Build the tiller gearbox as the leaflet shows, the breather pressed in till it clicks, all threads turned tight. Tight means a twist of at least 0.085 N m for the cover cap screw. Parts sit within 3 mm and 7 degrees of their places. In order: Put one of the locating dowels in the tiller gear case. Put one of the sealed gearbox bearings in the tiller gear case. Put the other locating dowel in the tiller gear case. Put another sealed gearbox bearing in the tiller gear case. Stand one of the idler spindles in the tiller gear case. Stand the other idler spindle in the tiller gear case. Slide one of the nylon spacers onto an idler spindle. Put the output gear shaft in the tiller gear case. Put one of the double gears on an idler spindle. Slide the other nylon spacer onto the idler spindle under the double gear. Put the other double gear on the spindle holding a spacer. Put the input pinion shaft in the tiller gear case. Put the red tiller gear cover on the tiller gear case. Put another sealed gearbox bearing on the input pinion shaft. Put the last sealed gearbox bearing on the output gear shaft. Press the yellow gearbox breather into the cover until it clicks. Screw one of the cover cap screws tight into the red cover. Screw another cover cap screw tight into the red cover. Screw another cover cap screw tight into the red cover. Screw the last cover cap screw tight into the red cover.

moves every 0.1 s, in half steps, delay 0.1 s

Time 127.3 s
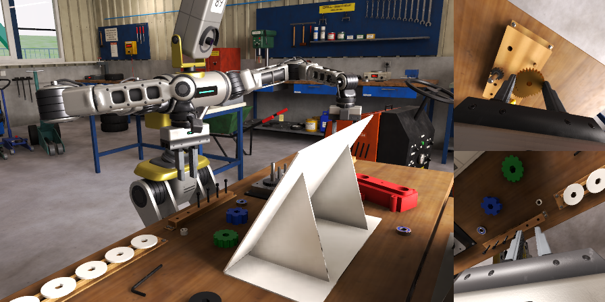C515 R476575466500600499421500439024e404528463 L604581582500600500594500465054e573517645

L417484428500498500500e509474457
L419486429
L418486431499498502500
L417486430499498502500
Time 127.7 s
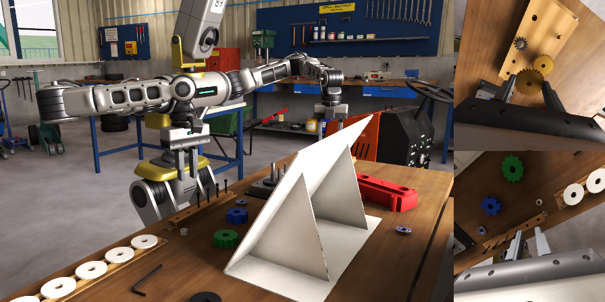C515 R476575466500600499421500439024e404528463 L587578566501600501594500467054e576512635

L418486431
L419486429500498500500e501470426
L419486429e496470422
L419484429498498499500e491474418
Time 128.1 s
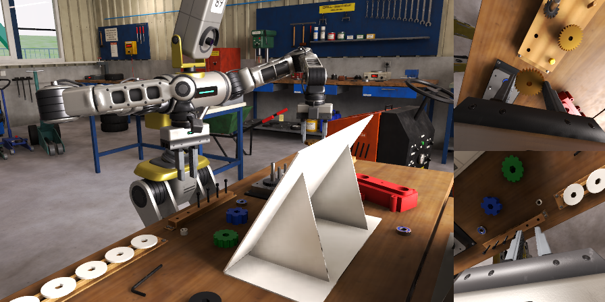C515 R476575466500600499421500439024e404528463 L569575551500600501595500468054e576506619

L418486431e486478419
L418486431499498502500e481480415
L420488431e476484413
L428506439500498500500
